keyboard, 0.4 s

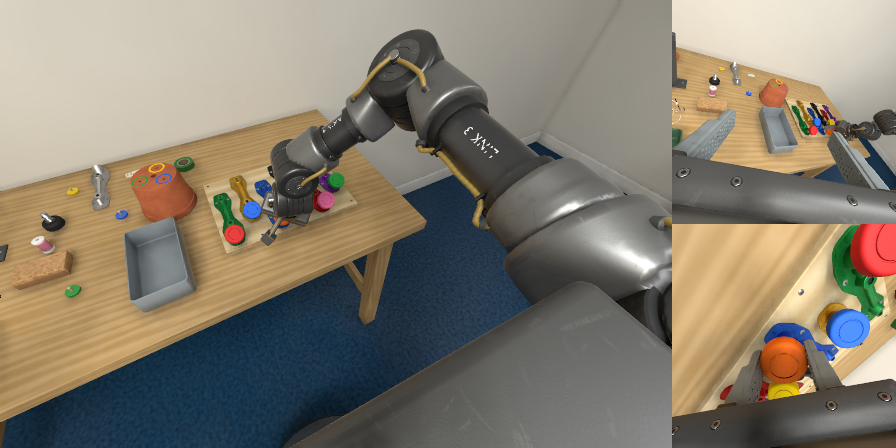R -143 575 520, -27 82 51, -93 -36 10, 47. L -530 273 69, 3 31 95, 97 -25 5, 110. Base. Camera 623, 0 76 65, 100 0 0

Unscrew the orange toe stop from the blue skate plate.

R> i1 q3 l2 x11
